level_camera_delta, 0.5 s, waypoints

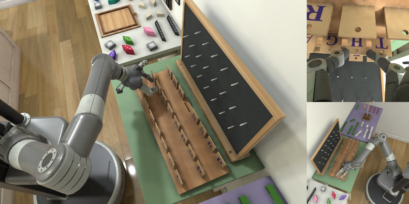R -68 757 571, 61 75 24, -36 0 93, 38, tips 0 -32 176, 30 125 157, 0 30 178, -30 125 157. Base. Camera 851, -7 85 53, 100 8 0

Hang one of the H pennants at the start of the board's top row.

R514513506500500500489t500504500i500498502m500494500r500498502 B500500500
